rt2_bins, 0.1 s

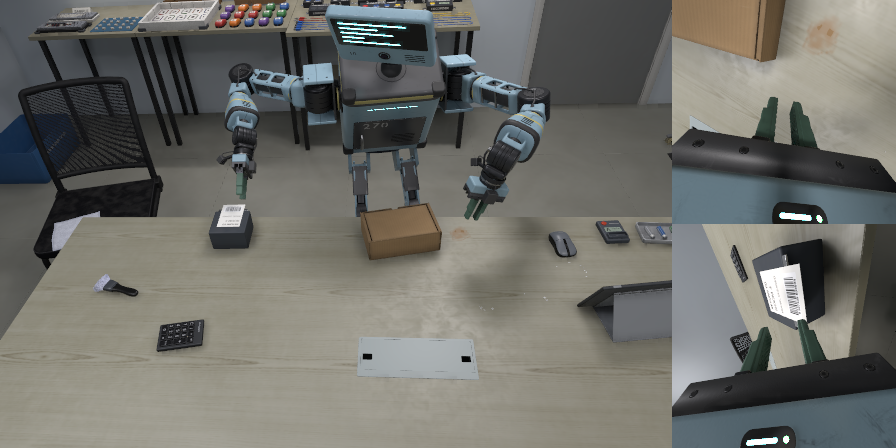R 369 -539 117, 84 -9 -54, -54 4 -84, 36. L 627 174 160, 1 -30 -95, -6 95 -31, 18. Base. Camera 1760 -235 1169, -75 0 -66, 6 100 -6

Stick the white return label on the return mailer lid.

0 120 123 127 128 124 128 172 128 128 128 128 128 128 213 128 128 128
